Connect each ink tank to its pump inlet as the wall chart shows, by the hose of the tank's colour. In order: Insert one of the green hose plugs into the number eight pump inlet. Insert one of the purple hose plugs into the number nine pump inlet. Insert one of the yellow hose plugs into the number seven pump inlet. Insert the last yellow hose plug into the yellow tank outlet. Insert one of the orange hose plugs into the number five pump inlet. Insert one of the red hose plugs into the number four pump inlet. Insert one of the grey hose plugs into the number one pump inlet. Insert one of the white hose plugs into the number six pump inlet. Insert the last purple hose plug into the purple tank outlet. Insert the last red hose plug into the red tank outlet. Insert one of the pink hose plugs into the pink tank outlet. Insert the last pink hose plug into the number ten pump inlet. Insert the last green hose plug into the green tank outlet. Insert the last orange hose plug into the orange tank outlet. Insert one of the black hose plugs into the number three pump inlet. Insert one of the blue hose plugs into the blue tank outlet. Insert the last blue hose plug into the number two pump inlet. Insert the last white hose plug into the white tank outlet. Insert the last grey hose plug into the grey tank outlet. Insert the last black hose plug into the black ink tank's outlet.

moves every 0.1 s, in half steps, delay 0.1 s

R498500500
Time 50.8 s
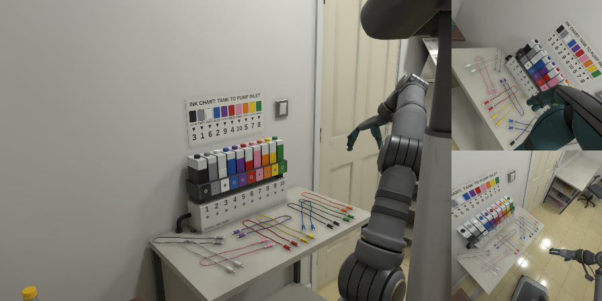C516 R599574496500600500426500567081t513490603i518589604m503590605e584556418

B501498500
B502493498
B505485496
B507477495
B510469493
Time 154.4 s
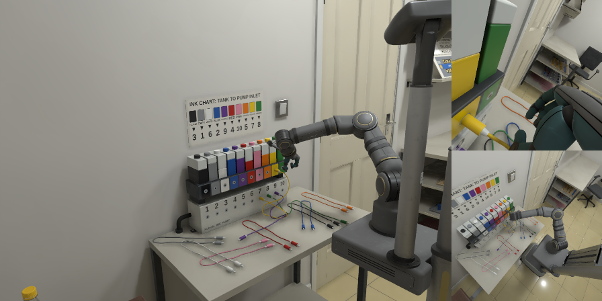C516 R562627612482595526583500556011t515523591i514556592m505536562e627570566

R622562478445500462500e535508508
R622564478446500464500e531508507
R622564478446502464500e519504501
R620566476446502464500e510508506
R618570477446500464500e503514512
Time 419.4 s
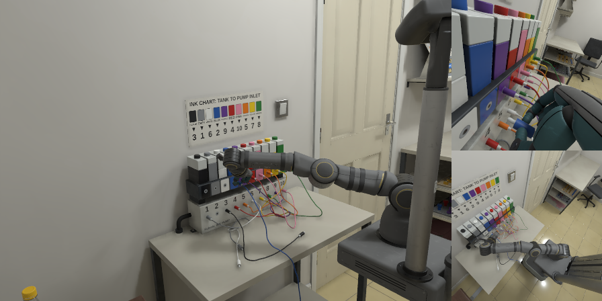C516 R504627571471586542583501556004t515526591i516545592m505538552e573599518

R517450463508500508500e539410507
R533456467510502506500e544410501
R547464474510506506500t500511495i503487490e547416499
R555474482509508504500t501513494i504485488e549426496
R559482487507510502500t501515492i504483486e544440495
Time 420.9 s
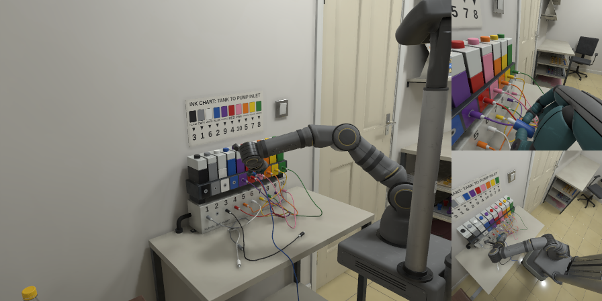C516 R518613562468578555586500551004t514526591i516545592m505538551e589569519

R517448504507504504500
R528428505512504507500
R535412510515504509500
R542406512515506509500
R547406515515506509500
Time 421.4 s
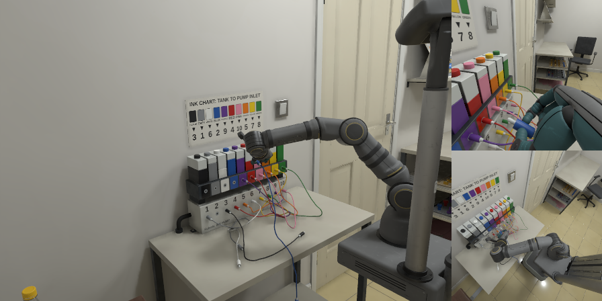C516 R523600563466572561587500548004t514526591i516545592m505538552e594564517

R549408515514506507500
R552408518516506506500
R552410518516508506500
R554412519514508507500
R557414521514506507500
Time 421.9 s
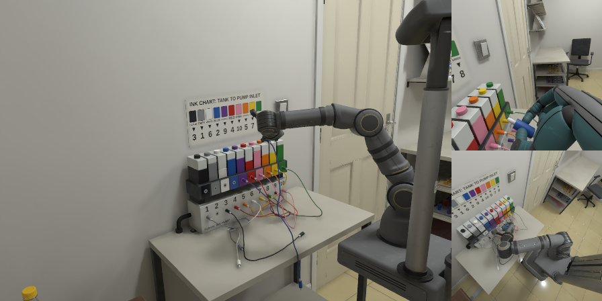C516 R534579567465562570590500544004t514526591i516545592m505538552e604557514

R561414522514506507500
R564416523514506507500
R564418523514508505500
R564420523514508505500
R566422525514508505500
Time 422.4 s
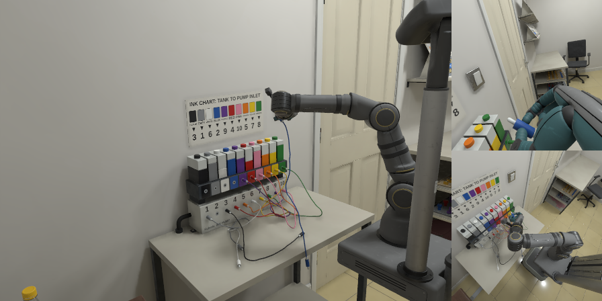C516 R546561571466553577592500540004t514526591i516545592m505538552e615551511

R570424524514506505500
R572426525514506505500
R574428525514506505500
R575430527512508505500
R577434526512508505500
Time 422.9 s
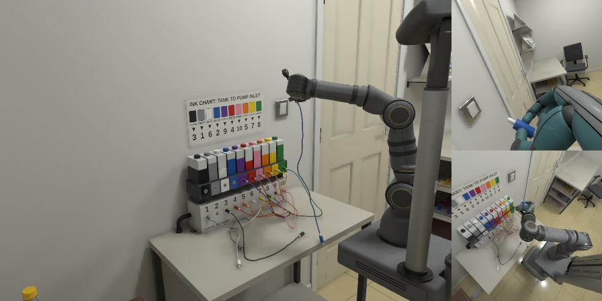C516 R562544577468544584593500536004t514526591i516545592m505538552e624549506

R576440524511508503500
R574446523511506503500
R565456519511504501500
R551466516509504502500
R536478512
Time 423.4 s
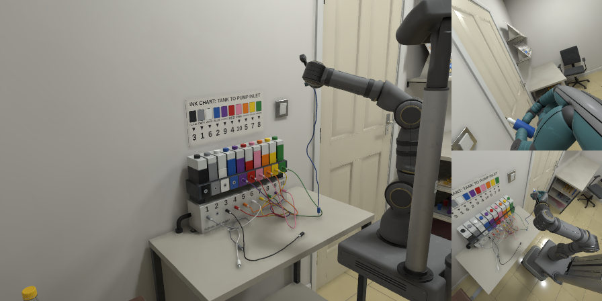C516 R578530582471535589595500531004t514526591i516545592m505538552e632548502

R520488507502502501500
hold
hold
hold
hold
